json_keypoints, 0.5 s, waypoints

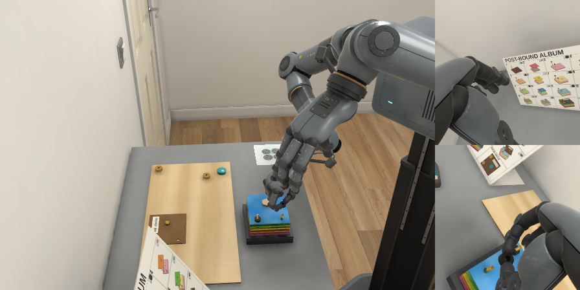R 398 -182 975, -1 1 -100, 99 -11 -1, 5, tips 17 30 107, 25 57 109, 6 45 63, -14 43 57. L 604 60 1367, 0 0 -100, -100 0 0, 96, tips 17 13 122, 29 -106 123, 6 -107 125, -18 -107 121. Base. Camera 1103 476 1858, -49 -66 -58, -79 61 -3
{"right": {"points": [399.3, -183.2, 1095.5, 386.0, -180.5, 975.6, 410.5, -183.2, 975.4], "thumb": [17.0, 29.9, 107.3], "index": [24.9, 57.4, 108.8], "middle": [5.6, 44.7, 63.3], "ring": [-13.6, 42.9, 56.7]}, "left": {"points": [604.0, 60.5, 1486.8, 545.9, 60.5, 1366.9, 661.9, 60.5, 1366.8], "thumb": [16.9, 12.6, 122.0], "index": [29.1, -106.0, 123.5], "middle": [5.6, -106.9, 124.6], "ring": [-18.0, -107.0, 121.0]}, "base": [0.0, 0.0, 0.000]}

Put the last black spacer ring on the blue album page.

{"right": {"points": [398.6, -183.4, 1091.8, 387.5, -180.4, 971.9, 407.4, -182.6, 971.7], "thumb": [18.1, 35.3, 105.9], "index": [23.9, 50.9, 104.9], "middle": [5.6, 44.8, 63.3], "ring": [-13.5, 43.0, 56.8]}, "left": {"points": [603.7, 59.6, 1486.9, 545.7, 59.5, 1366.9, 661.7, 59.6, 1366.9]}}
